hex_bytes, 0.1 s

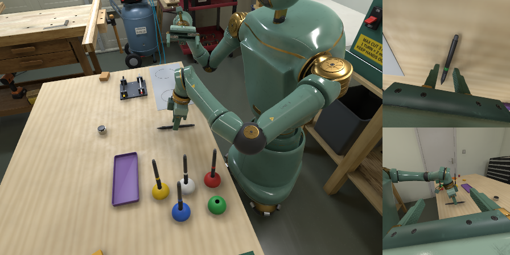R -52 409 900, 3 7 -100, -99 -13 -4, 110. L -89 612 641, -26 97 -1, 9 1 -100, 34. Camera 635, -3 70 71, 100 4 0

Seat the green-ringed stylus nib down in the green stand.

80080080080080080000080480381D800800800B19
